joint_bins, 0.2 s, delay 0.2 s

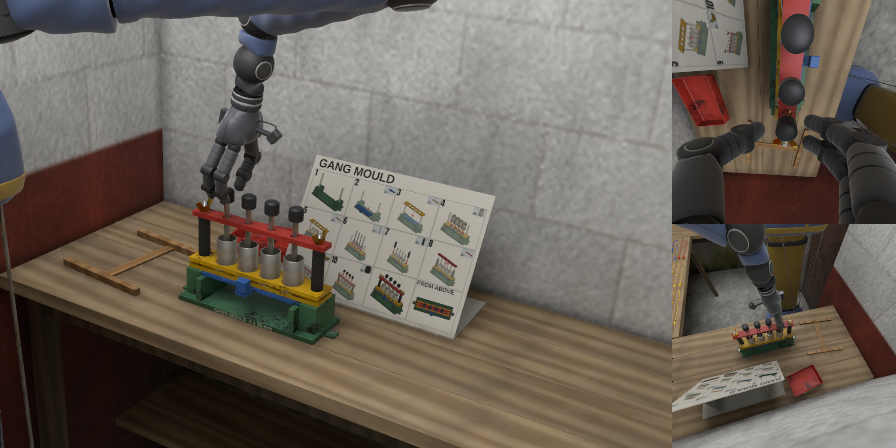R joints 98 45 -113 120 -62 0 -24, 631 -162 256, -2 20 -98, -99 -12 -1, 50, tips 0 -37 176, 15 35 178, -15 36 178. Torso joints 893. Base. Camera -565 -1238 860, 76 52 -39, 58 -81 6

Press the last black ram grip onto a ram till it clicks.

138 125 130 122 124 141 127 83 128 128 128 128 128 128 128 128 128 128 128 128 128
